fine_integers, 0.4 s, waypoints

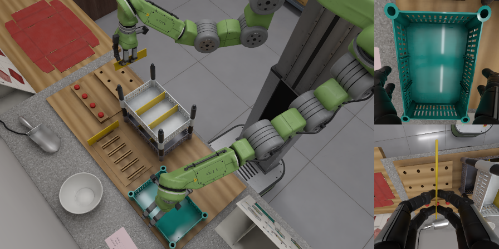R 507 -428 211, 20 0 -98, -3 100 0, 0, tips 19 -6 145, 18 6 146, -18 5 146, -18 -7 145. L 656 108 66, 1 -7 -100, -99 -11 0, 126, tips 18 91 135, 18 -91 135, -18 -91 135, -18 91 135. Base. Camera 822 337 1184, -32 -36 -88, -82 57 6
50660,-42782,21131,-399,29375,23,0,1872,-603,14542,1842,607,14565,-1842,510,14557,-1842,-702,14528,65557,10815,6552,23091,-20619,770,12610,1842,9146,13478,1842,-9127,13489,-1842,-9146,13514,-1842,9136,13485,0,0,0

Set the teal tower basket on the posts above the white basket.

50702,-42807,21155,-399,29377,23,0,1863,2118,12772,1842,-3324,11636,-1842,-3217,11637,-1842,3134,11694,65585,10811,5293,23004,-20816,900,12610,1842,9155,13473,1842,-9142,13474,-1842,-9113,13514,-1842,9208,13494,-7,22,1
